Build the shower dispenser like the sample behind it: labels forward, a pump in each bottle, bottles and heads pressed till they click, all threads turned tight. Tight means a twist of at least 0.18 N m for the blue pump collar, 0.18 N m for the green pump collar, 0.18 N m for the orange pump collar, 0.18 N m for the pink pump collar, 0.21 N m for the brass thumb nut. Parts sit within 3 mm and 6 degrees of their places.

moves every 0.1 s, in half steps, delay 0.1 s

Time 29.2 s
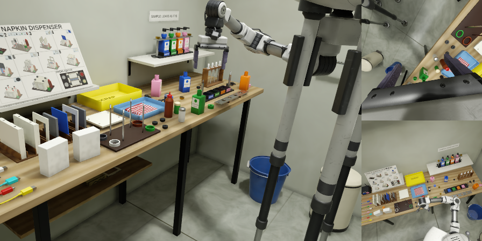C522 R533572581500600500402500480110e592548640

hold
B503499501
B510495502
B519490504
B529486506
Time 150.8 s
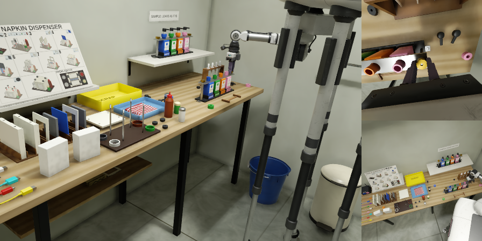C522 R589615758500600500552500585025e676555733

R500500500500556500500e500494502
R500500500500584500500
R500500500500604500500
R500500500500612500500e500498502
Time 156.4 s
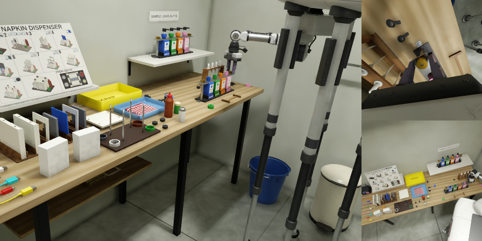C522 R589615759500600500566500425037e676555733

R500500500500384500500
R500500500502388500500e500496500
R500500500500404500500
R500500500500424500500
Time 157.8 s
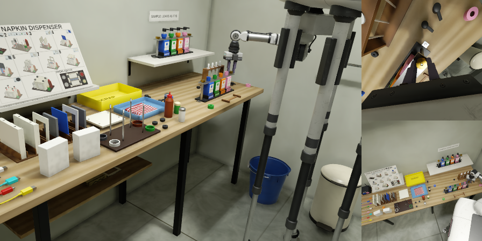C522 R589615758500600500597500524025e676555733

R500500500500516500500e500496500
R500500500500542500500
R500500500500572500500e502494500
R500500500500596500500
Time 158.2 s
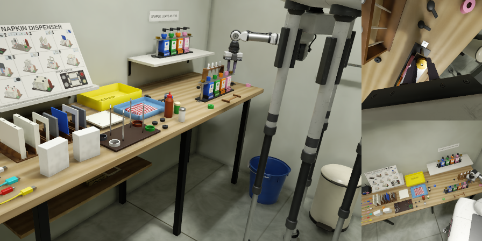C522 R589615758500600500600500504025e676555733

R500500500500610500500
R500500500500616500500e500502500
R500500500500616500500
R500500500500616500500e500500500
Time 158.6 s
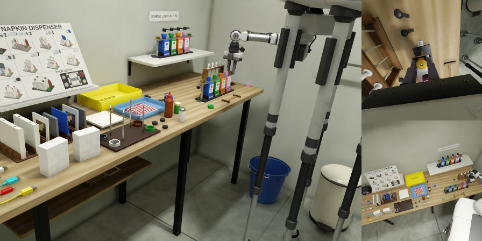C522 R589615758500600500572500431025e676555733

R500500500500616500500
R500500500500616500500e500502500
R500500500500616500500e500500500
R498500500500616500500
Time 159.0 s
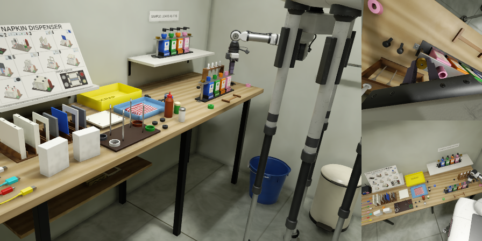C522 R589615758501600500487500401025e676556733

R498500500500616500500
R500500500500616500500e502496500
R500500502500616500500
R500500502500616500500
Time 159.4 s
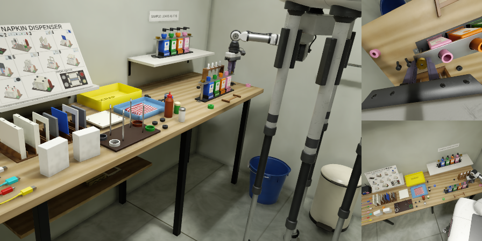C522 R589615758501600500423501436025e676556733

R500500502500616502500e502502498
R500500502500616500500
R500500502500616500500e500500500
R500500502500616500500
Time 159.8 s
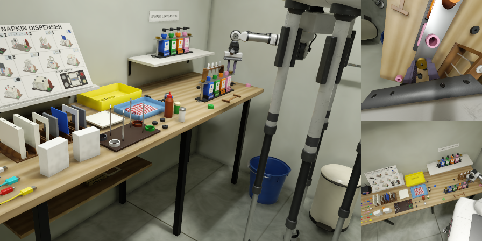C522 R589615758501600500401501514025e676556733

R500500502500616500500e500506500
R500500502500616500500
R500500502500606500500e500500500
R500500502500588500500
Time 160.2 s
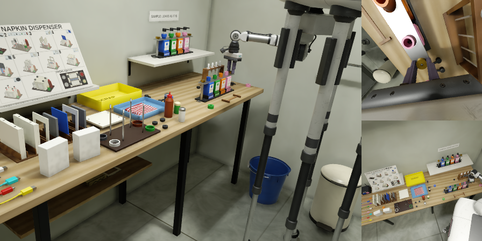C522 R589615758500600500444500583025e676558733

R500500500500560500500
R500500500500528500500
hold
hold
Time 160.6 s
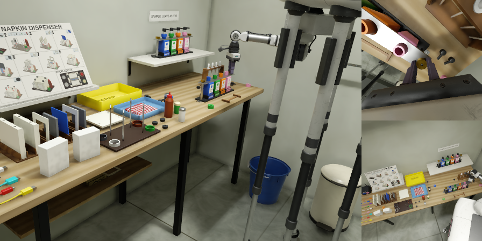C522 R589615758500600500476500597025e676558733

R500500500500500500512
hold
hold
hold
R500500500500494500500
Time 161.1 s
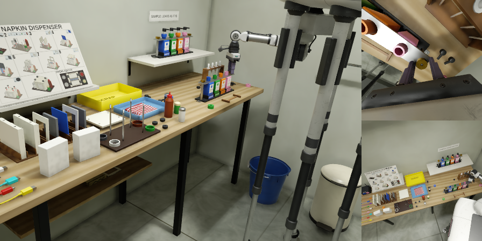C522 R589615758500600500476500597037e676558733

R500500500500472500500
R500500500500444500500e500496500
R500500500500416500500
R500500500500396500500e500494500
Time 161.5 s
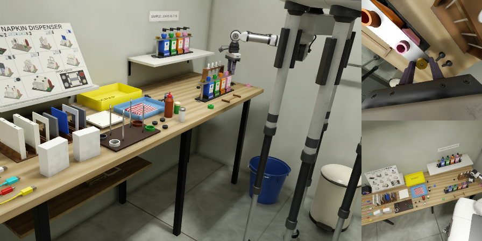C522 R589615758500600500450500587037e676558733

R500500500500388500500
R500500502500386500500e502490500
R500500500500386500500
R500500500500386500500e500494500
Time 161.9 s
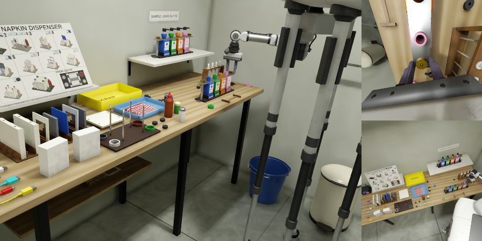C522 R589616759500600500403500524037e676557733

R500498500500384500500
R500500500500384500500e500496500
R500502500500386500500
R500500500500386500500e500498500
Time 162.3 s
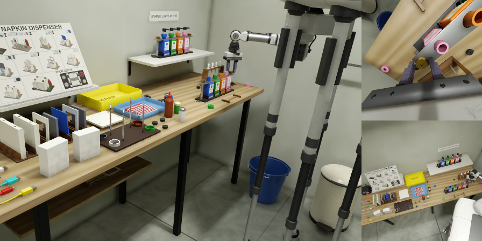C522 R589615758500600500412500453037e676556733

R500500500500386500500
R500500500500386500500e500496500
R500502500500384500500
R500500500500384500500e502490500
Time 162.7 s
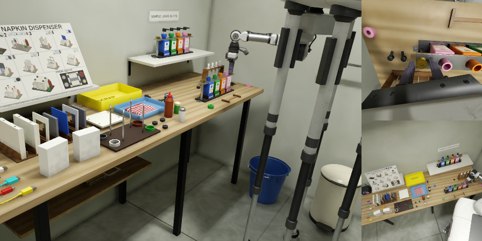C522 R589615758500600500475500403037e676556733

R500500500500386500500
R500498500502386500500e504496499
R500498500500386500500
R500502500500386500500e500496500
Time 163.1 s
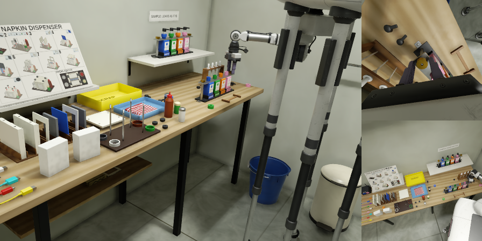C522 R589615759500600500555500417037e676555733

R500502500500386500500
R500500500502384500500e500496500
R500500500500384500500
R500498500500386500500e500494502
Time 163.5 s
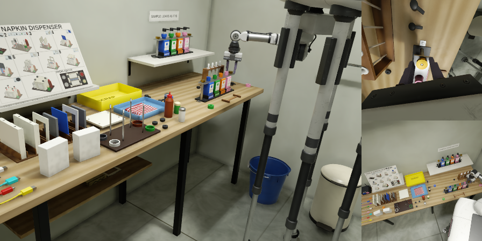C522 R589616758500600500600500495037e676555733

R500500500500386500500
R500500500502388500500
R500500500500404500500e502496500
R500500500500426500500
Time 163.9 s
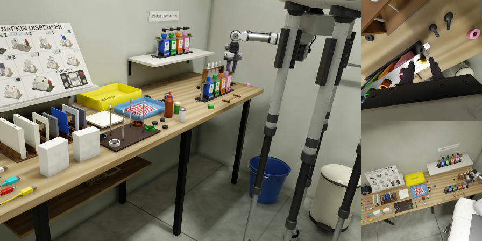C522 R589615758500600500572500569037e676554733

R500500500500458500500
R500500500500484500500
hold
R500500500
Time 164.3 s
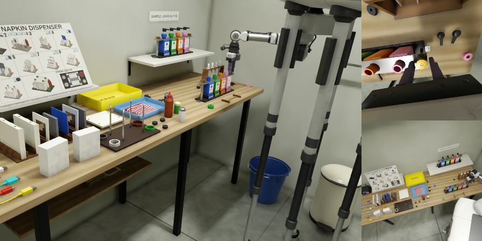C522 R589616758500600500552500586037e676554733

R500500500500500500463
hold
hold
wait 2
R500500500
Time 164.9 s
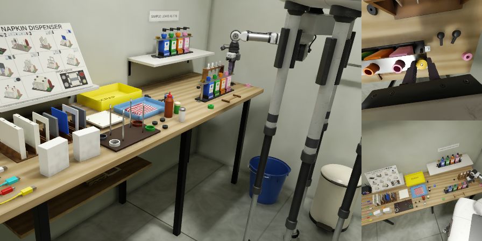C522 R589615758500600500551500586025e676554733

R500500500500506500500
R500500500500530500500
R500500500500560500500
R500500500500588500500e502496500
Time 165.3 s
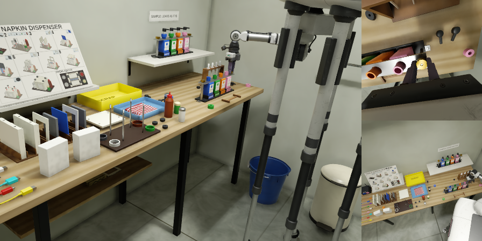C522 R589615758500600500569500573025e676555733

R500500500500608500500
R500500500500618500500
R500500500500620500500e500504500
R500500500500620500500e502494500
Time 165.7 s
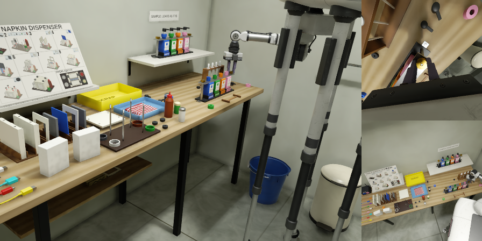C522 R589615758500600500599500510025e676555733

R500500500500622500500
R500500500500622500500
R500500500500620500500e500502500
R500500500500620500500
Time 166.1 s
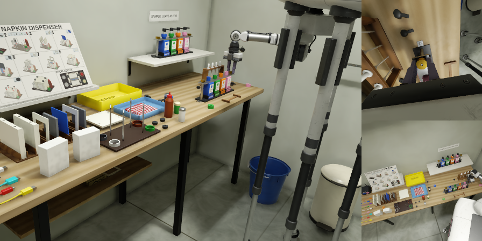C522 R589616758500600500563500423025e676555733

R498500500500620500500e500502500
R498500500500620500500e500502500
R498500500500620500500e500500500
R500500500500622500500
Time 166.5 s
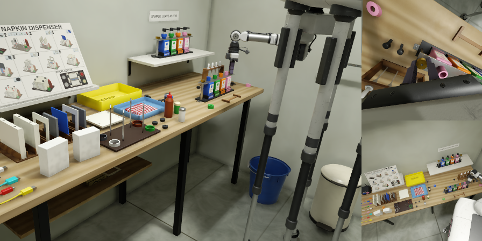C522 R589616758501600500482500402025e676556733

R500500502500622500500e500502500
R500500502500620500500
R498500502500620500500e500502500
R498500502500620500500e500502500
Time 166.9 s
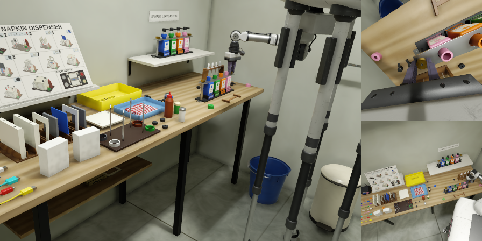C522 R589616758501600500419501442025e676556733

R500500502500622500500e500500500
R500500502500622500500
R500500502500618500500e500504500
R500500502500602500500
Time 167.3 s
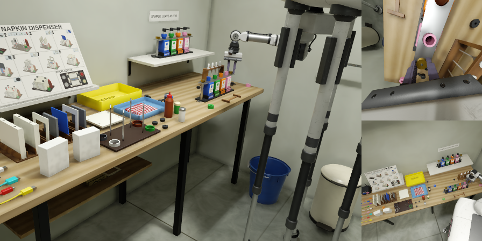C522 R589616758501600500403501525025e676557733

R500500502500582500500e500500500
R500500500500550500500
hold
hold
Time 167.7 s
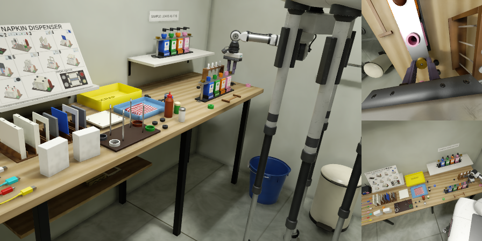C522 R589616758501600500424500566026e676557733

hold
R500500500500504500511
hold
hold
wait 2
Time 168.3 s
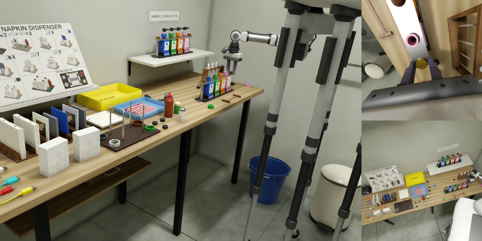C522 R589616758501600500425500566037e676557733

hold
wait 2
R500488500
R500478500
R500474500
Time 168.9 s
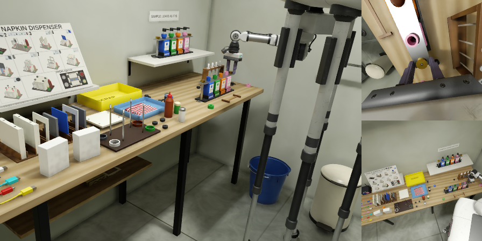C522 R589614758501600500426500567037e676556733

R500480500
R500488500
hold
hold
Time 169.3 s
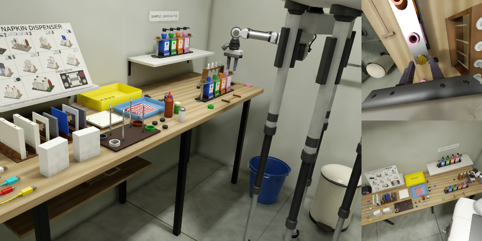C522 R589611758501600500426500567037e676555733

hold
R497482506500500500489
R494466517
R487464547
R479472578e458478512
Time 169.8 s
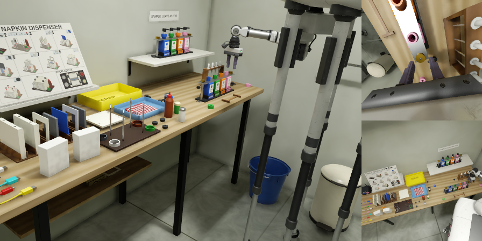C522 R589606761501600500426500567037e673553734

R473478595e443476514
R470480599e433486515
R470480601e428488512
R472482599502500502500e419486513
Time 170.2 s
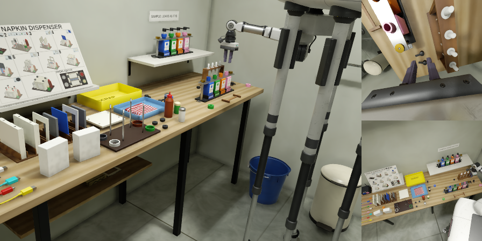C522 R583601781501600499426501567026e659549737

R473484595e418490507
R476488586e415488504
R484502558e437498501
R492514531
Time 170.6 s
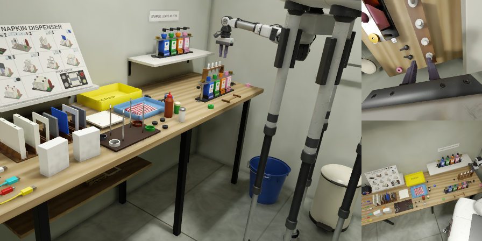C522 R578598800500600500426500567026e643547738

R496514512
R499508504
hold
hold
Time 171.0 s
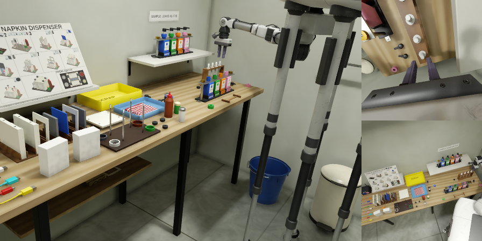C522 R577600802500600500426500567026e641549738

hold
R498514502
R495530503498498500500
R496542501
R498544500
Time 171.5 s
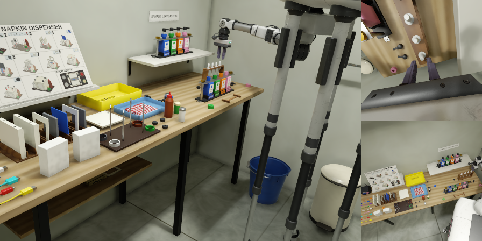C522 R577603802500600500425500567026e641550738

R500536500
R500524500
R500512500
R500504500
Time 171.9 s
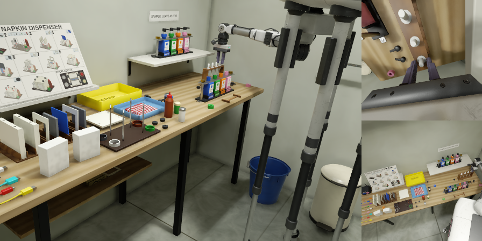C522 R577611802500600500425500566026e640554738

hold
hold
R498500500500500500474
hold
R500500500
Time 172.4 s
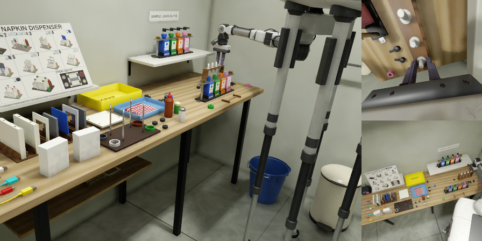C522 R577611802500600500425500566018e640555738

hold
hold
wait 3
R500478500
R500452500e498470500
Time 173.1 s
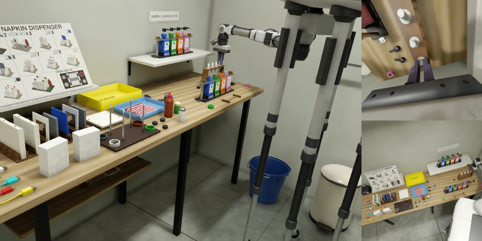C522 R577611802500600500425500566010e640555738

R500420500e496454497
R500400500e488446496
R500388500e483444494
R500386500e477442491
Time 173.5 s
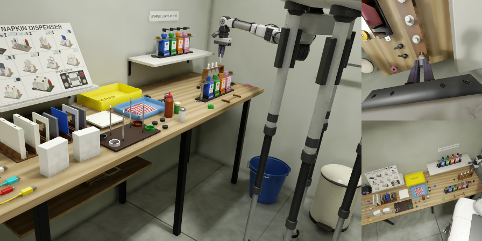C522 R577596802500600500425500566010e639546738

R500386498e473442488
R501390494e474444486
R502416470e511458491
R504446440500500498500
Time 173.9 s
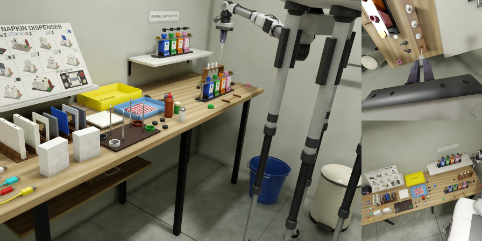C522 R577572802500600500425500567010e634534736

R510482413
R510510396e593502501
R511524389e592490493
R510526386e578488489
